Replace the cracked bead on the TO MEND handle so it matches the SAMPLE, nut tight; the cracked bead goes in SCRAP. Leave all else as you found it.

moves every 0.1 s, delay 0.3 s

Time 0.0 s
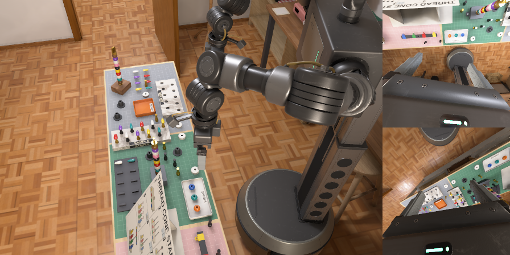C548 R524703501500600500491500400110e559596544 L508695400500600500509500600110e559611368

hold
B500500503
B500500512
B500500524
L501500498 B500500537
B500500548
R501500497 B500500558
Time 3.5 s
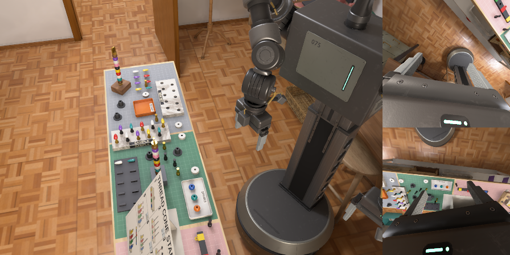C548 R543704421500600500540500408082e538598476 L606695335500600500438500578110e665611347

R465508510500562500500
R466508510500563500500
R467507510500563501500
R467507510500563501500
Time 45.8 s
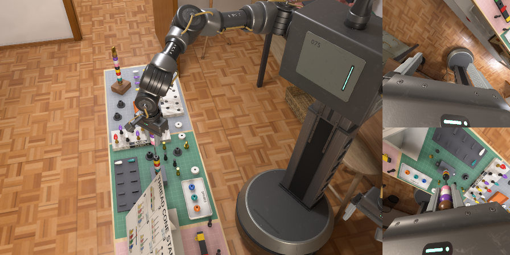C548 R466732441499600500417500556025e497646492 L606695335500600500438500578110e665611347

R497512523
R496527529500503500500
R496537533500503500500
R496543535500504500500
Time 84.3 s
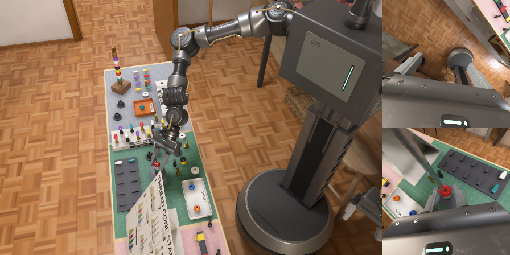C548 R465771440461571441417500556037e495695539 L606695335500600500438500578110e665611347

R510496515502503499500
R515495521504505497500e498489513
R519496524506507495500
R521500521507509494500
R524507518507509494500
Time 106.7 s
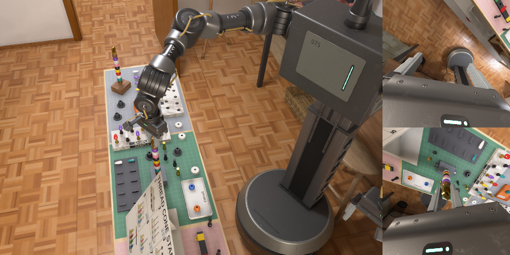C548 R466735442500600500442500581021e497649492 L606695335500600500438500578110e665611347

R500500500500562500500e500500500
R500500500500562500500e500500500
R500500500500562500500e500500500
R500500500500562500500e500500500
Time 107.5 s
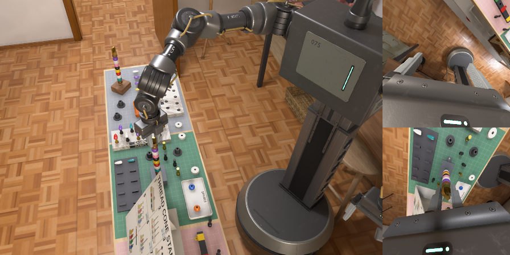C548 R466736441500600500580500561021e497649492 L606695335500600500438500578110e665611347

R500500500500562500500e500499500
R500500501500562500500e500498500
R500500501500561500500
R500500501500562500500e499503501
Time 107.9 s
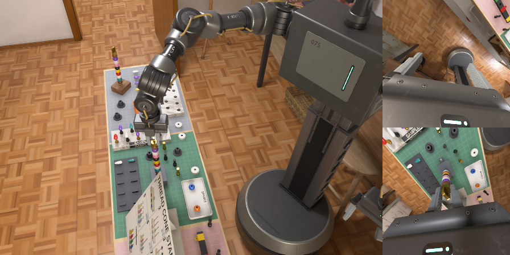C548 R466736441500600500596500473021e497650492 L606695335500600500438500578110e665611347

R500500500500562500500
R500500500501558500510e500505499
R500500500501539500500
hold
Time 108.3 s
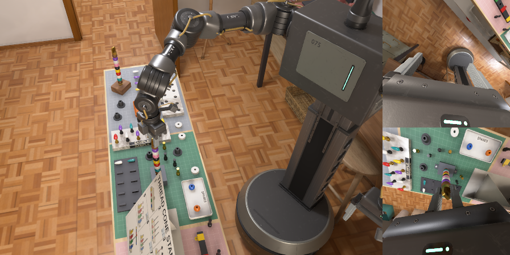C548 R466736442500600500546499411021e496650492 L606695335500600500438500578110e665611347

hold
R500500500500496500500
R500500501500477500500
R500500500499455500500e501489501
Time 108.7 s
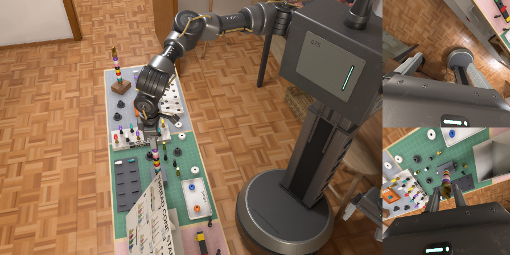C548 R466736441500600500503500400031e496652492 L606695335500600500438500578110e665611347

R500500500499441500500
R501500500500437500500
R501499500500437500500
R501500500500437500500
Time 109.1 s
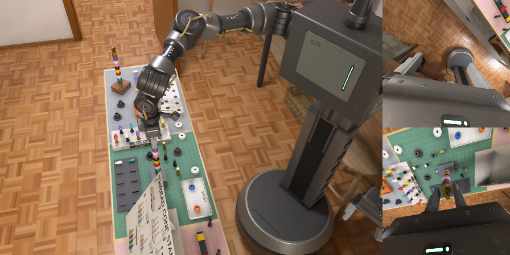C548 R466736441500600500530500405031e497650492 L606695335500600500438500578110e665611347

R499500500500437500500e501495501
R500500501500437500500
R500499500500437500500e500500500
R500499500500437500500e500500500
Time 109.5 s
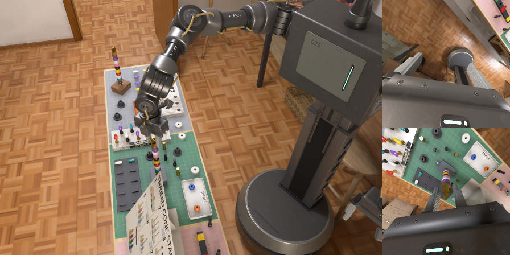C548 R466736441500600500595500468031e498645491 L606695335500600500438500578110e665611347

R500500500500438500500e499503501
R500500501500437500500
R500500500500437500500e500500500
R500500500500437500500e500501500
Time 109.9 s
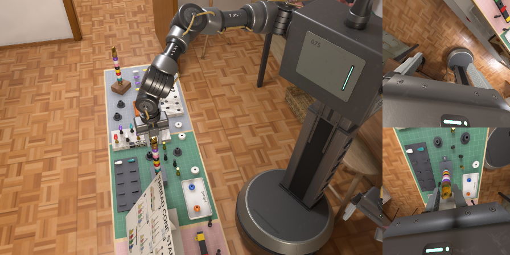C548 R466736441500600500588500548031e498645491 L606695335500600500438500578110e665611347

R500500500500437500500e499504501
R500500501500437500500
R500500500500437500500e500499501
R500500500500437500500e500500500
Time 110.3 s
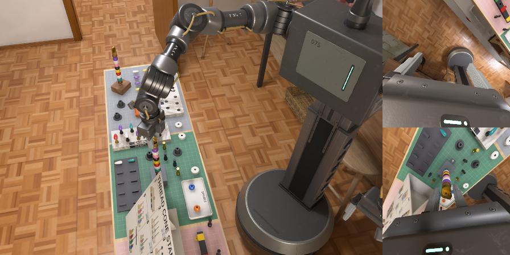C548 R466736441500600500533500594031e498645491 L606695335500600500438500578110e665611347

R500500500500437500500e499503501
R500500500500437500500
R500500500500437500500e500499501
R500499500500437500500e500501499
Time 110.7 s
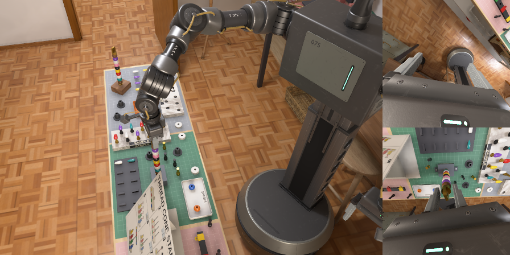C548 R466736442500600500452500588031e498645491 L606695335500600500438500578110e665611347

R500499500500437499500e499503502
R500500500500437499500
R500500500500437500500e500499501
R501500500500437500500
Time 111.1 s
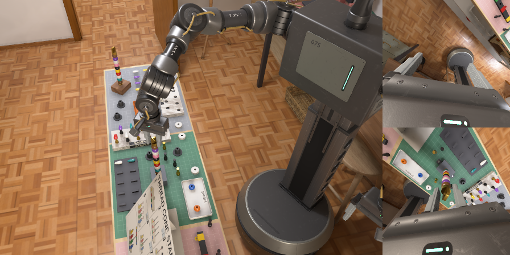C548 R466736441500600500403500523031e498645491 L606695335500600500438500578110e665611347

R500500500500437500500e500499501
R500500501500441500500
R500500501500460500500
hold
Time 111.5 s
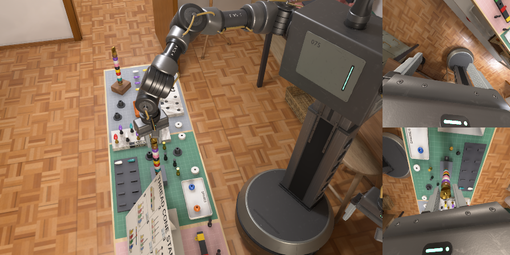C548 R466736442500600500424500435031e498644491 L606695335500600500438500578110e665611347

hold
R500500500500500500469
hold
hold
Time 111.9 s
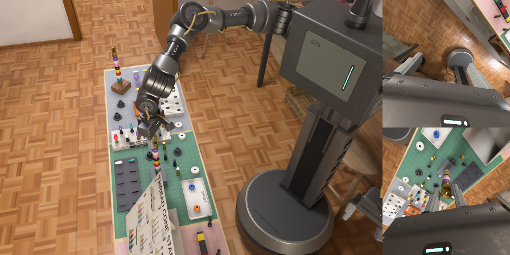C548 R466736442500600500461500408031e498643491 L606695335500600500438500578110e665611347

hold
hold
hold
R500500500500523500500
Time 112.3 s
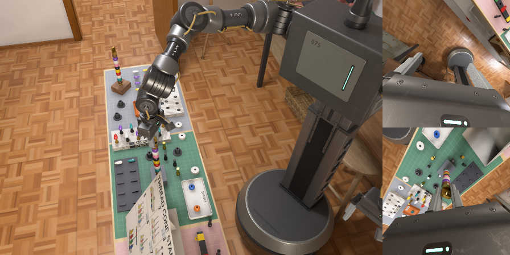C548 R466736442500600500461500408021e498643491 L606695335500600500438500578110e665611347

R500500500500546500500
R500500500500562500500
R500500500500563500500
R500500500500563500500
R500500500500562500500e498507503
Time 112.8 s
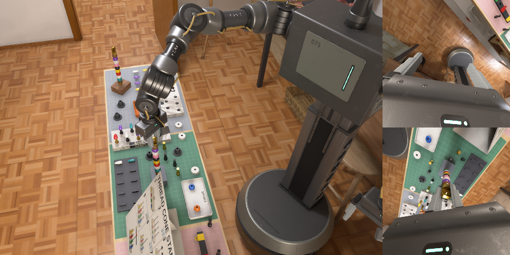C548 R466736442500600500430500429021e498645491 L606695335500600500438500578110e665611347

R500500500500563500500
R500500500500563500500e499502502
R500500500500563500500e500499500
R500500500500563501500e500497501
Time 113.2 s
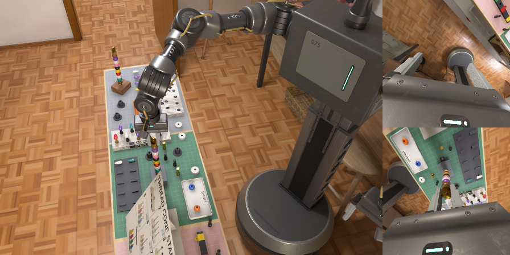C548 R466736442500600500400500505021e497649492 L606695335500600500438500578110e665611347

R500500500500562501500e500499500
R500500500500563501500e500499500
R500500500500563500500e500500500
R500500500500563500500e500500500
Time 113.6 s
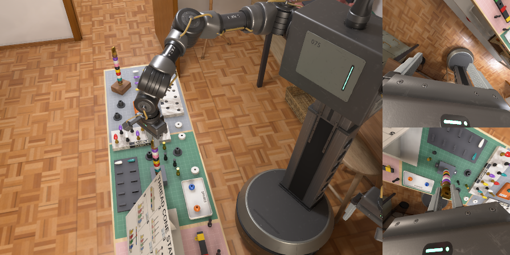C548 R466736442500600500445500584021e497650492 L606695335500600500438500578110e665611347

R500500500500563500500e500500500
R500500500500564500500e500500500
R500500500500564500500e500501499
R500500500500563500500e500501499
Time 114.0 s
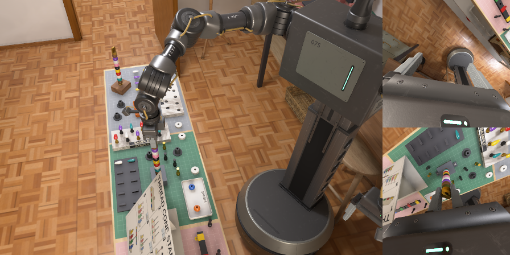C548 R466736441500600500525500597021e497650492 L606695335500600500438500578110e665611347

R500500501500562500500e500498500
R500500501500563500500e500499500
R500500501500563500500e500501499
R500500500501563500500e500502500
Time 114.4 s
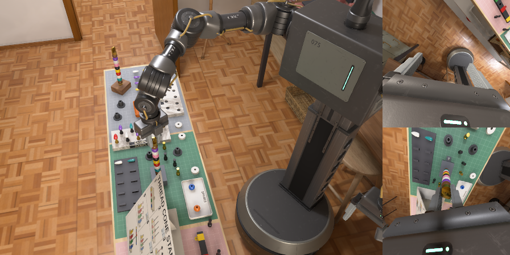C548 R466736441500600500583500555021e497650492 L606695335500600500438500578110e665611347

R500500500501563500500e501500498
R500500500501563500500e501500498
R500500500500563500500e500500500
R500500501500563500500
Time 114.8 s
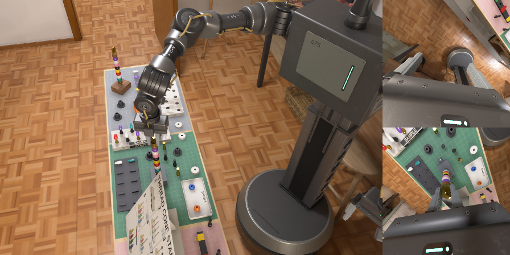C548 R466736441500600500594500466021e497650492 L606695335500600500438500578110e665611347

R500500501500563500500
R500500501500560500510
R500500500500540500500
R500500500500518500500
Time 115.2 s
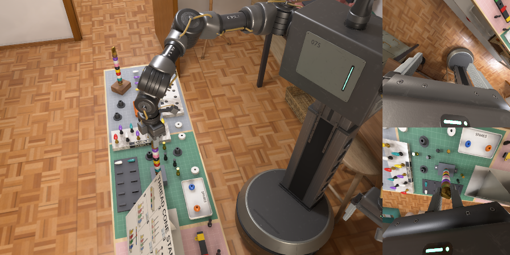C548 R466736441500600500547500412021e497650492 L606695335500600500438500578110e665611347

hold
R501500500500496500500e501495499
R500500500500476500500
R500500500500455500500
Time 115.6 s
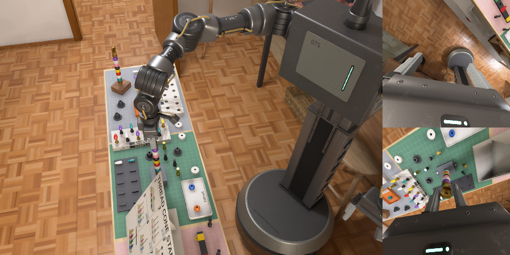C548 R466736442500600500502500400031e496654492 L606695335500600500438500578110e665611347

R500500500500441500500
R500500500500438500500
R501500500500437500500e503486497
R500499500500437500500
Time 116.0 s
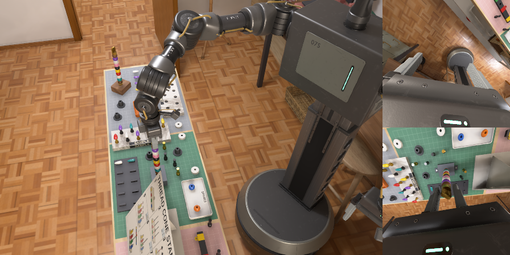C548 R466736441500600500549500413031e497651492 L606695335500600500438500578110e665611348

R500499501500436500500
R500499501500437500500e501495500
R500500500500437500500
R500500500500438500500e500501499
